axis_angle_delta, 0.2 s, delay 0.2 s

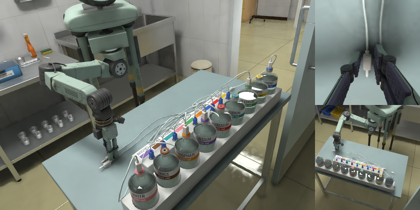R 724 -135 22, 4 -7 -100, 90 43 1, 23. Base. Camera 1464 -99 666, -82 21 -53, 31 94 -12

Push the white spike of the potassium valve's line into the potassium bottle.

position: -0.1 0.0 -0.2; rotation: -0.50 0.86 -0.05 0.3; gripper: 0.0
base: 0.0 0.0 0.0
